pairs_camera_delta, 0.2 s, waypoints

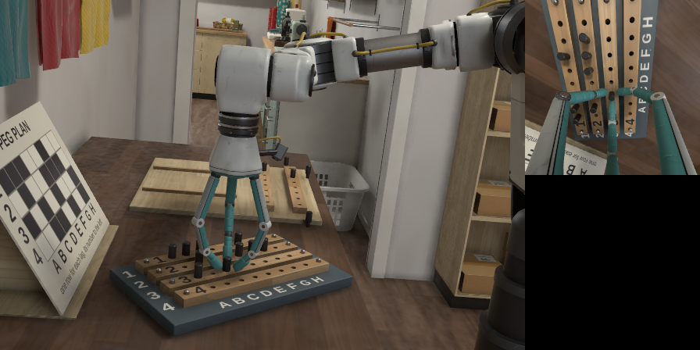R -54 133 996, -9 96 27, 9 27 -96, 19, tips 0 -16 199, 14 8 200, -14 7 199. Base. Camera 453, 9 -96 -27

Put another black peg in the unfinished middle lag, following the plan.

position x=+3 y=-20 z=-2 rotation rx=-0.1 ry=-0.5 rz=+0.0 grip=+1 thumb thumb_x=+0 thumb_y=+0 thumb_z=+0 index index_x=+0 index_y=+0 index_z=+0 middle middle_x=+0 middle_y=+0 middle_z=+0 | base forward=+0 left=-1 turn_left=+0.0
